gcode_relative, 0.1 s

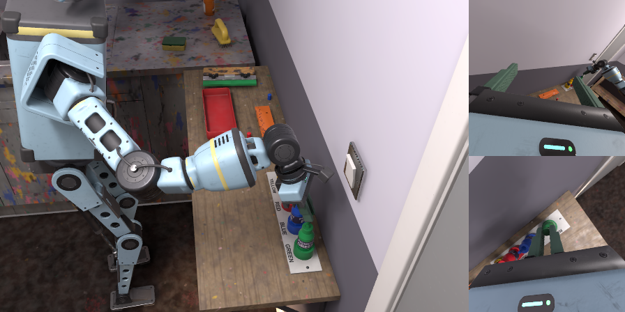R 520 -642 1061, 32 -22 -92, -54 -84 1, 13. L 472 211 1312, 68 -73 -11, -72 -68 13, 110. Base. Camera 178 -1293 1898, 18 72 -68, 97 -24 0

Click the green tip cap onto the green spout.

T1 G91 G1 X-0.1 Y0.0 Z-2.0 A0.0 B0.0 C0.0 S0.0
